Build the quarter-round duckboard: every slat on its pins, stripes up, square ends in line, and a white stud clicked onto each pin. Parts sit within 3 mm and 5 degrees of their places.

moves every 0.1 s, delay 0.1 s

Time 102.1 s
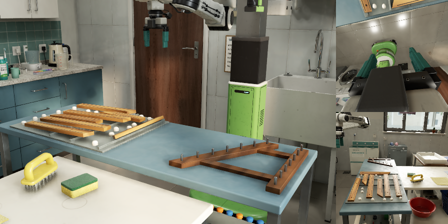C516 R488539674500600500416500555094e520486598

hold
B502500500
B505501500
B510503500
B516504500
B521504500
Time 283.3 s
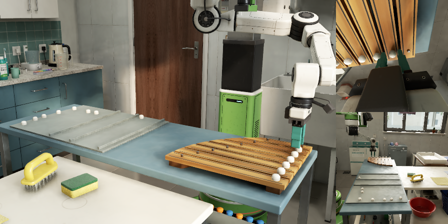C516 R607605525500600500555500584033e631512596

R453496526
R451499527
R450500527e497497490
R450500527
R450500527
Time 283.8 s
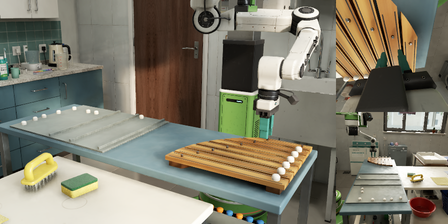C516 R583602538500600500555500584033e631508595

R451500527
R451499526
R450500526
R450500527
R451500527
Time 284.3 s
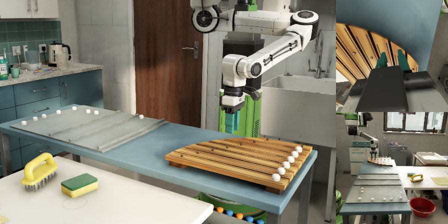C516 R556602552500600500555500584033e626513583

R451499527
R451499527
R452500528
R453500530
R454500533
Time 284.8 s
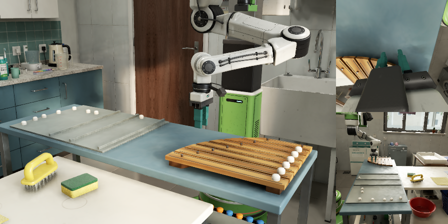C516 R530602566500600500555500584033e611526563

R456500535
R458500537
R460499539
R462499541
R465500544e424520483
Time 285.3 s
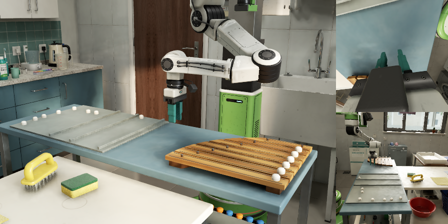C516 R507602584500600500555500584033e581545548

R467500546e414503480
R469500547e410498486
R471500548e412501499
R473500549e412497507
R474499550e417499517
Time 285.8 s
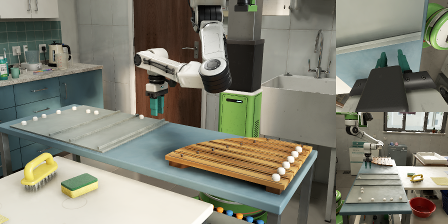C516 R489602608500600500555500584033e537550541

R475499550e423500526
R475501550e431501532
R476505544e447506534
R480509537e464511531
R487511523
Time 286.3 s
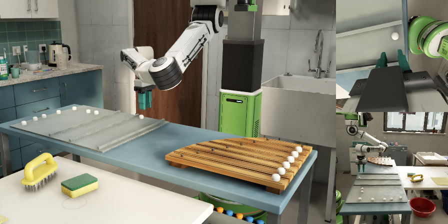C516 R475603634500600500555500584033e498551555

R493511511
R497507503
hold
hold
hold
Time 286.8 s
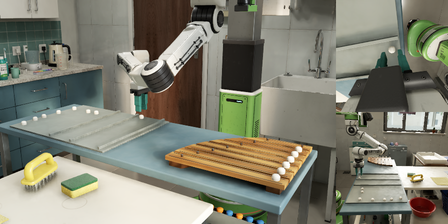C516 R472607640500600500555500584033e493554561

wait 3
R500504500
R500510500
R499515500
R500517500
R500515500
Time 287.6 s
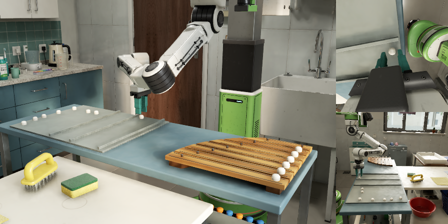C516 R471611640500600500555500584033e494555561

R500511500
R500506500
R500502500
hold
R500500500500500500467
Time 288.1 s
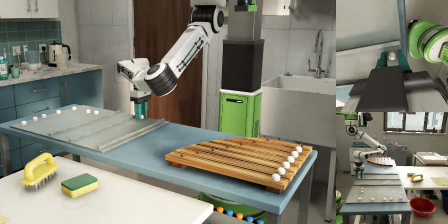C516 R471616640500600500555500584033e495557561

hold
hold
hold
hold
hold
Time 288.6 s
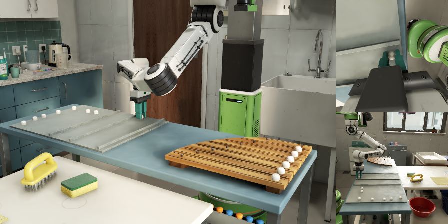C516 R471616640500600500555500584021e495557561

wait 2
R500492500
R501483500
R502469498
R504461492
R510466477e509480479
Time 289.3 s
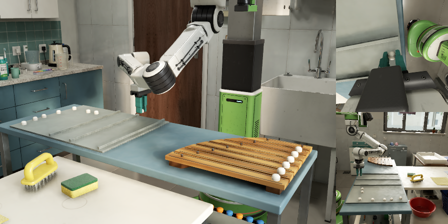C516 R472607640500600500555500584021e494555560

R518477462e529478466
R523489453e547479460
R525497450
R525500450
R525499450
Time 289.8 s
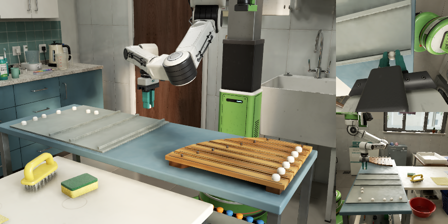C516 R482599618499600500555500584021e512545544

R525499450
R526500450
R529500452
R531500454
R534500457e570465504
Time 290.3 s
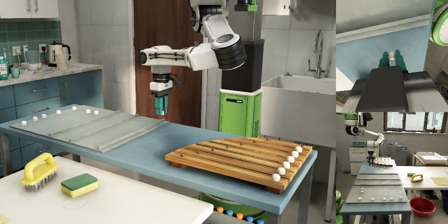C516 R497599592500600500555500584021e550530533

R537499459e573472514
R540499461e581492529
R543500464e584508543
R545500467e576506549
R547500470e566502553
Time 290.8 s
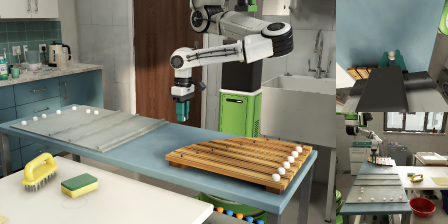C516 R518599571500600501555500584021e591521545

R549500473e556490551
R550500477e546479547
R552500479
R552500481
R553499482
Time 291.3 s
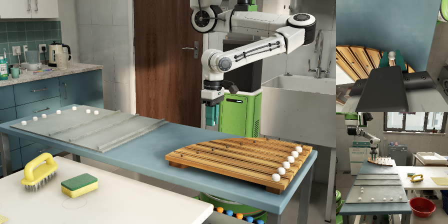C516 R545599559500600500555500584021e620514572

R553499482
R553500481
R552500481
R552500482
R553500482
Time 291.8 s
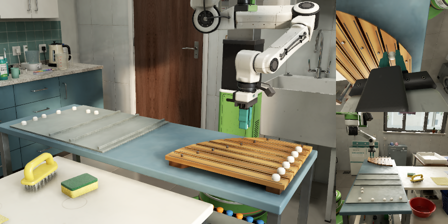C516 R573599549500600500555500584021e631504593

R553500482
R553500482
R552500481e503498513
R551500481
R548502483
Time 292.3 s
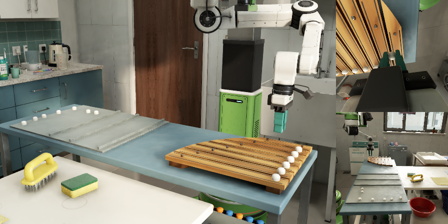C516 R601599539500600500555500584021e634502605

R541504486
R527506489
R513508494
R504506497
R501502499
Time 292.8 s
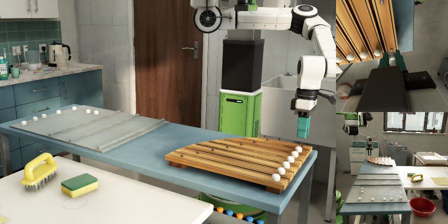C516 R617602534500600500555500584021e634506606

R500500500
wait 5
R500504500
R500508500e499503496
R500511500e499503495
R500512500e499507496
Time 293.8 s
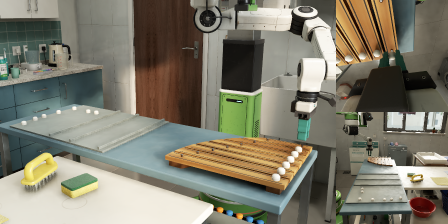C516 R617604534500600500555500584021e634507605

R500511501
R500506500
R500506500
R500505500
hold
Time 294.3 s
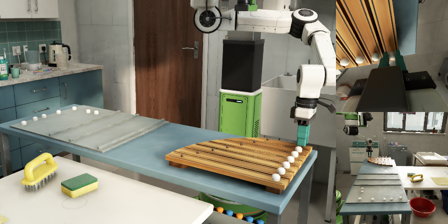C516 R617609534500600500555500584021e634510604

hold
hold
R500504500
R500507500
R499507500
